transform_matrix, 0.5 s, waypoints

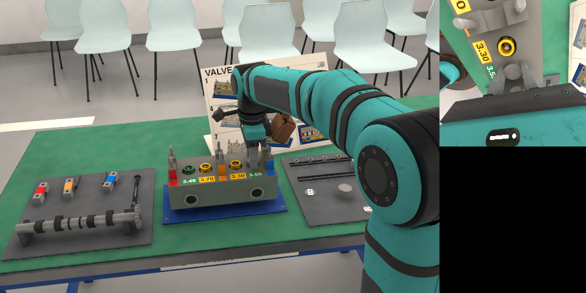R 618 169 899, 0 0 -100, 99 10 0, 34. Camera -269 224 1500, 85 3 -53, 0 -100 -5
matrix: -0.105 0.994 0.002 0.618 0.994 0.105 -0.001 0.169 -0.001 0.002 -1.000 0.899; gripper: 0.034

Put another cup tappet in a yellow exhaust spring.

matrix: -0.105 0.994 0.002 0.618 0.994 0.105 0.000 0.169 -0.001 0.002 -1.000 0.905; gripper: 0.046
